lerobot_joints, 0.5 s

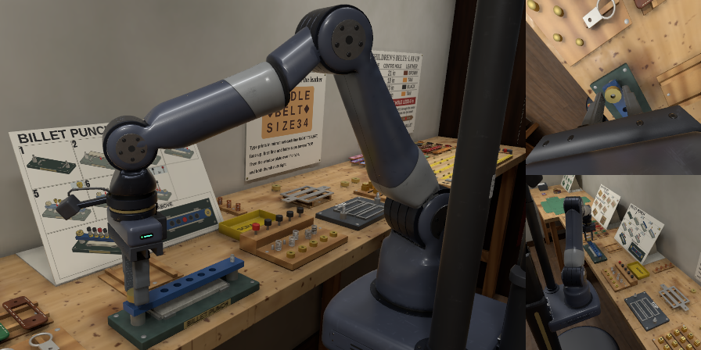R joints -63 41 70 0 69 167, 298 462 72, 0 0 -100, 97 -24 0, 35. Torso joints 452. Base. Camera -239 779 413, 65 -72 -26, -74 -68 3
{"j1.pos": -62.8, "j2.pos": 40.6, "j3.pos": 70.1, "j4.pos": 0.0, "j5.pos": 69.1, "j6.pos": 166.7, "grip.pos": 32, "t1.pos": 451.5, "forward.pos": 0.0, "left.pos": 0.0, "turn_left.pos": 0.0}

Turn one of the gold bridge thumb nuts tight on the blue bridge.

{"j1.pos": -62.8, "j2.pos": 40.7, "j3.pos": 70.1, "j4.pos": -0.1, "j5.pos": 69.1, "j6.pos": 141.3, "grip.pos": 32, "t1.pos": 451.4, "forward.pos": 0.0, "left.pos": -0.1, "turn_left.pos": 0.0}
